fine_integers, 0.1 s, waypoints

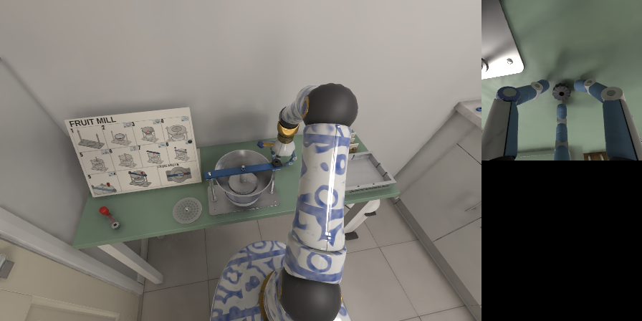R 549 -134 842, 0 1 -100, 75 -66 -1, 46, tips 0 -31 147, 27 15 146, -27 15 146. Base. Head -11 50. Camera 16 136 1548, 63 -12 -77, -19 -98 0
54887,-13426,84179,-28517,-12982,-72,4590,0,-3120,14656,2665,1543,14648,-2674,1539,14627,0,0,0,-1901,8727

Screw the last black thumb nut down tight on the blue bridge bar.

54757,-13282,83652,-28531,-12978,-87,4597,0,-3127,14653,2703,1503,14649,-2686,1538,14621,47,-66,0,-1901,8726
